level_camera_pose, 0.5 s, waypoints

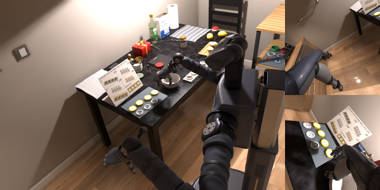R 2 1029 1410, 0 100 1, -99 0 16, 57, tips 15 11 125, 24 83 126, 6 83 126, -10 40 66, -22 39 59. L -217 846 621, 0 100 0, 85 0 -53, 96, tips 15 12 123, 21 -106 124, 4 -106 125, -13 -107 122, -28 -104 102. Base. Camera 1875, -9 61 78, 99 15 0
R501757603500600501401500516057t500500500i500500500m500500500r500500500l500500500 L446712405500600500585500447096t500500500i500500500m500500500r500500500l500500500 B500500500

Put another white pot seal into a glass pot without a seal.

R479767583499600500400499502058t500499500i500499500
